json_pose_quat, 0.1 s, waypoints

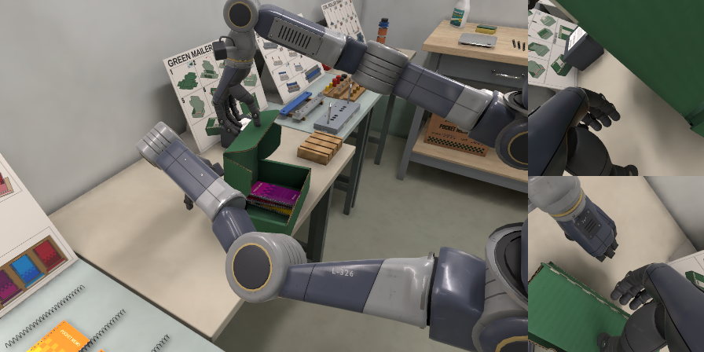R 610 -69 1032, -49 -11 -87, 85 18 -50, 46, tips 15 19 124, 21 79 126, 4 80 125, -12 80 121, -27 82 110. L 688 33 867, 14 2 -99, -19 98 -1, 60, tips 15 -9 125, 21 -84 125, 4 -84 125, -13 -85 122, -27 -87 109. Base. Camera 211 515 1402, 42 -69 -59, -86 -52 0
{"right": {"position": [0.610, -0.069, 1.032], "rotation": [0.162, -0.608, -0.750, 0.203], "gripper": 0.046, "thumb": [0.015, 0.019, 0.124], "index": [0.021, 0.079, 0.126], "middle": [0.004, 0.080, 0.125], "ring": [-0.012, 0.080, 0.121], "little": [-0.027, 0.082, 0.110]}, "left": {"position": [0.688, 0.033, 0.867], "rotation": [0.071, -0.093, 0.993, 0.002], "gripper": 0.060, "thumb": [0.015, -0.009, 0.125], "index": [0.021, -0.084, 0.125], "middle": [0.004, -0.084, 0.125], "ring": [-0.013, -0.085, 0.122], "little": [-0.027, -0.087, 0.109]}, "base": [0.000, 0.000, 0.000]}

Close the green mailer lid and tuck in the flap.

{"right": {"gripper": 0.049, "thumb": [0.015, 0.014, 0.124], "little": [-0.027, 0.082, 0.109]}, "left": {"position": [0.689, 0.032, 0.867], "middle": [0.004, -0.085, 0.125], "little": [-0.027, -0.088, 0.109]}, "base": [0.000, 0.000, 0.001]}
